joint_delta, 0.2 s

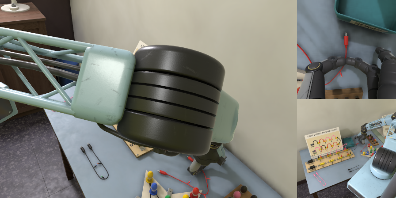R joints 79 84 48 85 103 -41 -159, 579 -525 13, 14 1 -99, 92 -38 12, 0, tips 0 -12 158, 30 94 176, 0 5 161, -30 95 176. Torso joints 706. Base. Camera -15 -559 751, 70 36 -61, 52 -85 9

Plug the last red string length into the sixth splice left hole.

R500500500500500500500503t500493500i500519490m500510499r500526484
